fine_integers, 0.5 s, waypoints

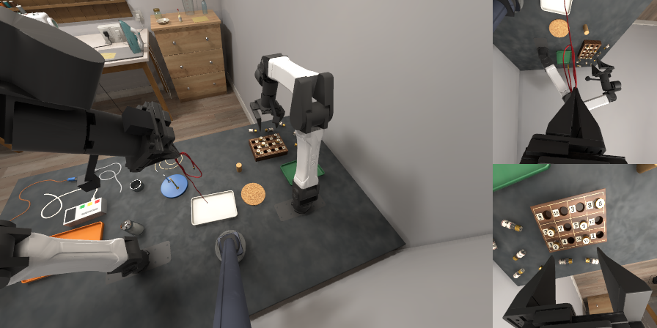R 397 -293 121, 0 2 -100, 6 100 2, 75. L 151 53 363, 24 -68 -70, 96 3 29, 0. Camera -92 -23 634, 53 -18 -83, -32 -95 0
39748,-29327,12068,-894,-31395,-261,7500,15126,5293,36298,17496,16056,-3977,40

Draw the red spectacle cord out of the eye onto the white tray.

39748,-29319,12068,-891,-31395,-262,7500,15133,5287,36310,17494,16048,-3978,0
